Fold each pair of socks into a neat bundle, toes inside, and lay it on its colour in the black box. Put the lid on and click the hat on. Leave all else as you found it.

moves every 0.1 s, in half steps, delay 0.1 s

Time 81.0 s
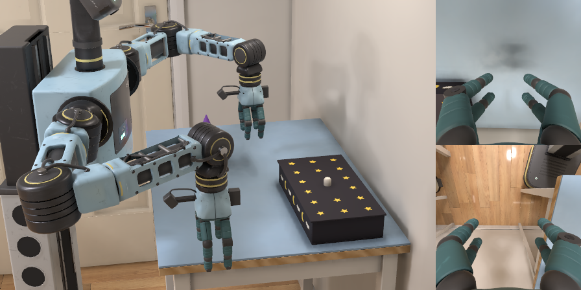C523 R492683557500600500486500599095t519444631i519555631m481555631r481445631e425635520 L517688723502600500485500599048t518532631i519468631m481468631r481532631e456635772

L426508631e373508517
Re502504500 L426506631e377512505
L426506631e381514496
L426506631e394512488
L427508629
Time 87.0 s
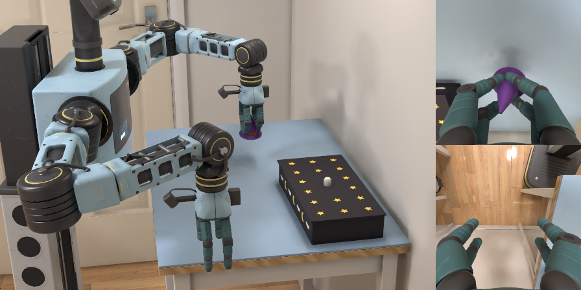C523 R492683557500600500486500599095t519444631i519555631m481555631r481445631e425635520 L520688722500600501484499599000t522502628i519487629m481501628r481507628e458635771

L569476381i503530480e611482427
L569482381i503530480e603480420
L569488381i503530480e594482412
L569496381t495486491i503530480e588492403
L569498381i503530480e582492391
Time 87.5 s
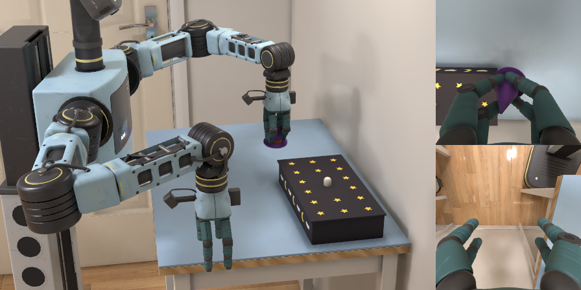C523 R492683557500600500486500599095t519444631i519555631m481555631r481445631e425635520 L535684696499600501484499599000t522502628i519487629m481501628r481507628e482631755

L569500381i503530480
L569498381t495486492i504530480
L569498383496502497500i504530480
L568498387i504530480
L563500394i504530480
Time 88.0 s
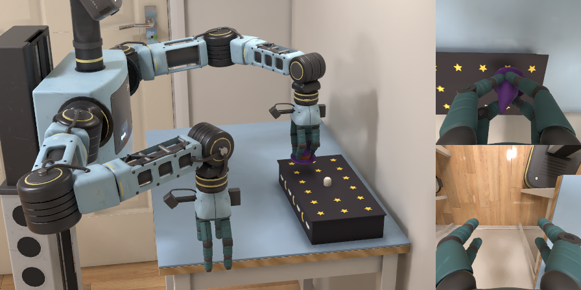C523 R492683557500600500486500599095t519444631i519555631m481555631r481445631e425635520 L551684669499600500485499599000t522502628i519488629m481501628r481507629e498630728

L557502405i504530480
L541510432i504530480
L526518460i504530480
L511516486i505530479
Li505530479
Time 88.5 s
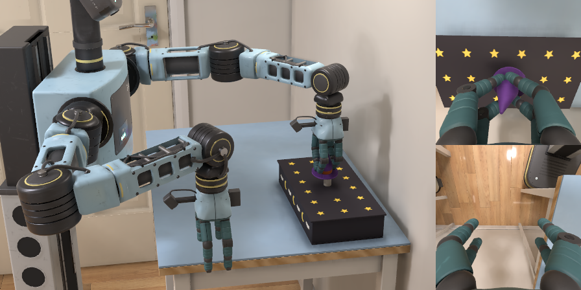C523 R492683557500600500486500599095t519444631i519555631m481555631r481445631e425635520 L560686652499600500485500599000t522502628i519488629m481501628r481507629e502632702

Lt494486492i505530479
Li505530479
L500500502i505530479
Li505530479
Li505530479
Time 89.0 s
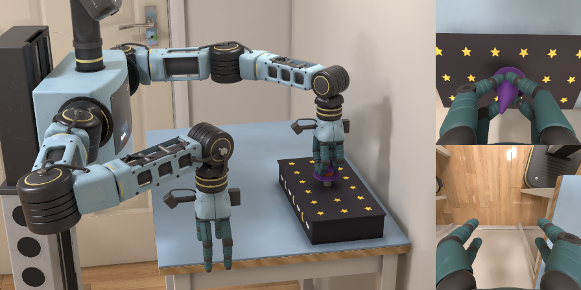C523 R492683557500600500486500599095t519444631i519555631m481555631r481445631e425635520 L561687652500600500485500599000t522502629i519488628m481501627r481507629e502633701

Li505530479
L497498506493500497500t494487493i505530480
L499498508485500495500i506530479
L500500510479498494500i506530479e500502555
L500502510477500494500i506530480
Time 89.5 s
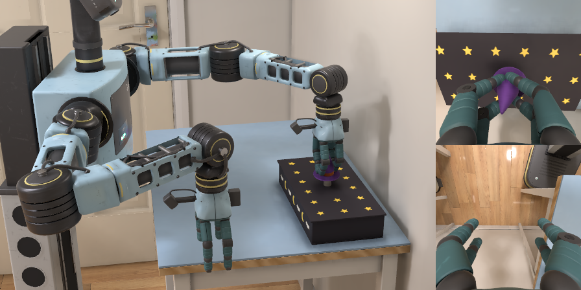C523 R492683557500600501486500599095t519444631i519555631m481555631r481445631e425635520 L561687652502600494485506599000t522502629i519488628m481501627r481507629e502633704

L500504508i506530480
L499506504i506530479
L498510502i506530479
L498512502498500500500i506530479
L498512502i506530479
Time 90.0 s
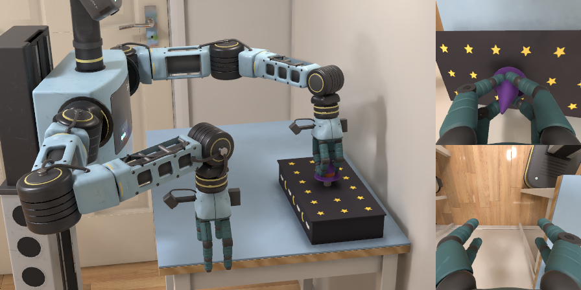C523 R492683557500600500486500599095t519444631i519555631m481555631r481445631e425635520 L561688653504599486486514598000t522502629i519488628m481501627r481507629e502634712

L497512504i506530479
L498512502i506530479
L498512502i507530479
L498512502i507530479
L498512502i507530479
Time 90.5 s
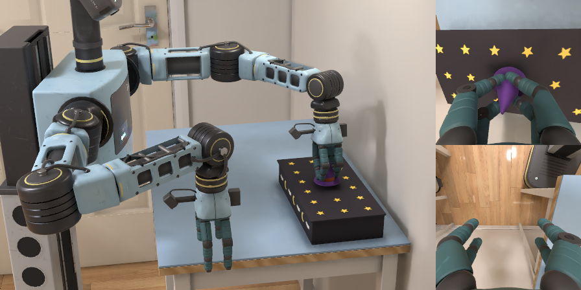C523 R492683557500600500486500599095t519444631i519555631m481555631r481445631e425635520 L561691653504599485486515598000t522502629i519488628m481501627r481507629e502636712

L497512504i507530479
L498512502i507530479
L498512502i507530479
L498512502i507530478
L497516504i507530479
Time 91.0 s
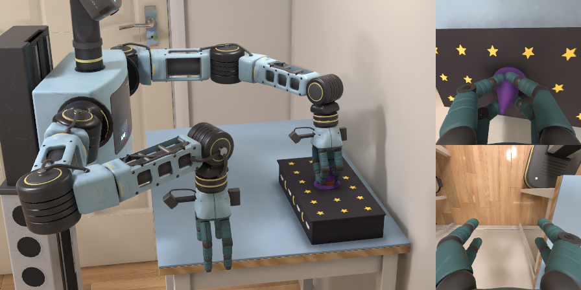C523 R492683557500600500486500599095t519444631i519555631m481555631r481445631e425635520 L561694653505599485485515598000t522502629i519488628m481501627r481508629e502637712

L497520504i507530479
L497524504i508530479
L500500502t496483489i500528484
L500500502
hold
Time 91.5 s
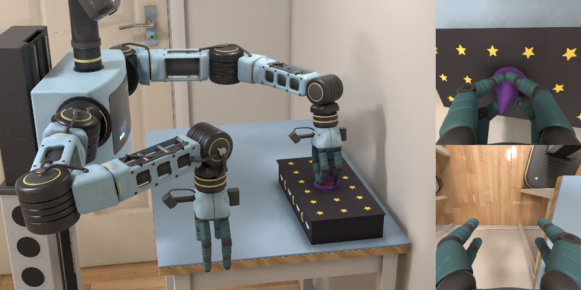C523 R492683557500600500486500599095t519444631i519555631m481555631r481445631e425635520 L561694653504599485485515598000t522502628i519488628m481501627r481507629e502637711

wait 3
L498500502t498486491i500523487m500521485r500477485
L498498502t499495497i500509496m500509495r500490495
Lt500501500i500499500m500499500r500501500
L498498502502498500500t499503500i500497500m500497500r500503500
L498496502506498501500t499505500i500496500m500495500r500505500
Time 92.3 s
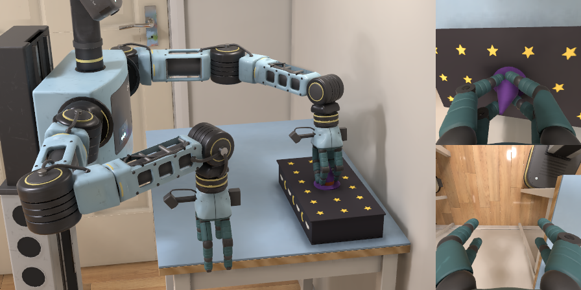C523 R492683557500600500486500599095t519444631i519555631m481555631r481445631e425635520 L561694653504599485486515598000t523502628i519486629m481500628r481508629e502637712

L498496502508500501500t497520502i500483501m500476502r500518501
L498494502510500502500t497530502i500469501m500461502r500532502
L498492502512502502500t495537501i500466500m500453501r500537501
L498482500510500502500t496533499i500483501m500468500r500521501
L498466502508500501500t497514500i500500501m500492501r500504501
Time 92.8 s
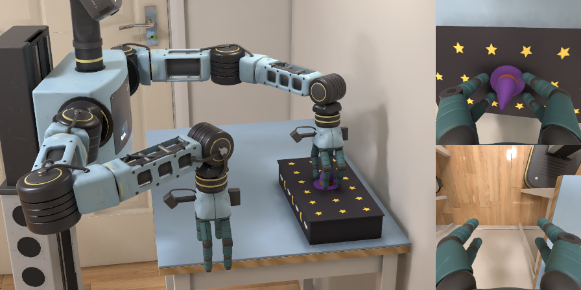C523 R492683557500600500486500599095t519444631i519555631m481555631r481445631e425635520 L561693653502600492485508599062t520535630i519457630m481464630r481538630e502636708

L498440502508500501500t499497502i500511501m500505502r500494501
L495418503508500501500t501489502i500511501m500509502
L484408507508500501500t501491501i500507500
L468412516508500501500
L438438535e496462566
